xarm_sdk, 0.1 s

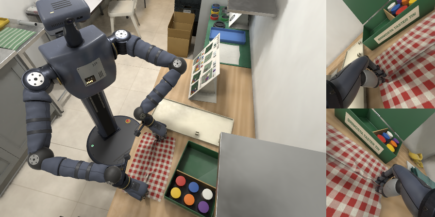R 640 -138 16, 0 0 -100, 86 51 0, 1, tips 15 35 126, 25 53 126, 7 50 126, -10 40 66, -21 39 59. L 488 114 16, 0 0 -100, -86 -51 0, 0, tips 13 -38 125, 24 -48 125, 5 -50 125, -10 -40 63, -21 -39 57. Base. Camera 874 -206 1002, -44 40 -81, 67 74 0
right.set_servo_cartesian([640.2, -137.9, 16.0, 179.7, 0.0, 120.9])
right.set_gripper_position(11)
right.move_thumb(14.9, 35.5, 125.5)
right.move_index(24.6, 53.0, 126.1)
right.move_middle(6.5, 50.5, 126.3)
right.move_ring(-10.2, 40.5, 66.4)
right.move_little(-21.5, 39.0, 59.4)
left.set_servo_cartesian([487.7, 114.4, 15.5, 180.0, -0.2, -59.5])
left.set_gripper_position(0)
left.move_thumb(13.1, -38.0, 125.3)
left.move_index(23.5, -48.4, 125.1)
left.move_middle(5.3, -50.4, 125.3)
left.move_ring(-9.8, -40.1, 62.9)
left.move_little(-20.9, -38.8, 56.8)
base.move(0.0, 0.0, 0.0)

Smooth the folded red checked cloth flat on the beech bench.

right.set_servo_cartesian([640.1, -138.3, 12.5, 179.9, 0.0, 120.9])
right.set_gripper_position(0)
right.move_thumb(15.4, 41.9, 123.5)
right.move_index(23.8, 47.4, 124.8)
right.move_middle(6.0, 48.0, 124.2)
right.move_ring(-10.2, 40.2, 66.4)
right.move_little(-20.6, 39.1, 59.1)
left.set_servo_cartesian([488.3, 115.2, 13.2, 180.0, 0.0, -59.4])
left.move_thumb(18.4, -70.8, 110.0)
left.move_index(18.5, -33.3, 118.5)
left.move_middle(5.2, -36.7, 117.1)
left.move_ring(-9.8, -40.1, 60.8)
left.move_little(-20.2, -39.7, 54.7)
base.move(0.1, 0.0, 0.0)
